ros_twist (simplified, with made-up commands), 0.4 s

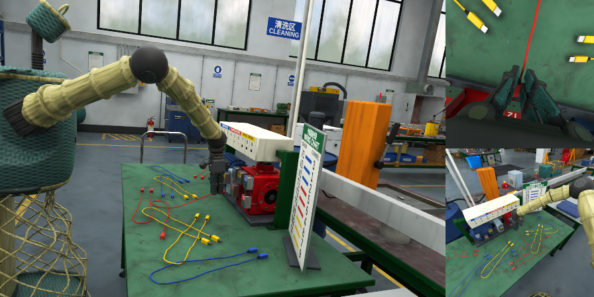R 806 -234 89, 10 1 -99, -2 100 0, 13. Base. Camera 390 -1522 533, 31 93 -18, 95 -29 10

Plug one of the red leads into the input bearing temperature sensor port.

twist: {linear: {x: 0.023, y: 0.010, z: 0.000}, angular: {x: 0.00, y: 0.00, z: 0.00}}
gripper: {position: 0.000}
cmd_vel: {linear: {x: 0.000, y: 0.000}, angular: {z: 0.000}}
